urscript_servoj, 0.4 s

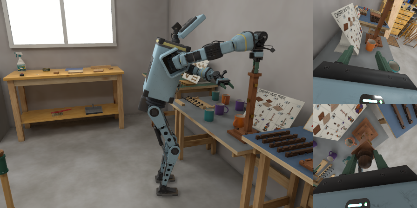R joints 134 55 -103 70 102 -105 28, 521 -464 464, -1 1 -100, -24 -97 -1, 50. L joints 71 34 -71 92 114 -27 -56, 533 -3 246, 24 -92 -31, -97 -25 1, 66. Torso joints 477. Base. Camera -200 -1937 706, 5 95 -29, 100 -6 0
servoj([2.3462, 0.9683, -1.7997, 1.2222, 1.7753, -1.8269, 0.4894]) # right
rq_move(139) # right
servoj([1.2444, 0.6014, -1.2447, 1.6017, 1.9884, -0.4727, -0.9803]) # left
rq_move(102) # left
set_torso([0.477])
set_base([0.000, 0.000, 0.0000])

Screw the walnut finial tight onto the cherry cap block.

servoj([2.3432, 0.9704, -1.7851, 1.2257, 1.7684, -1.8330, -0.4280]) # right
servoj([1.2475, 0.6027, -1.2453, 1.6048, 1.9870, -0.4718, -0.9769]) # left
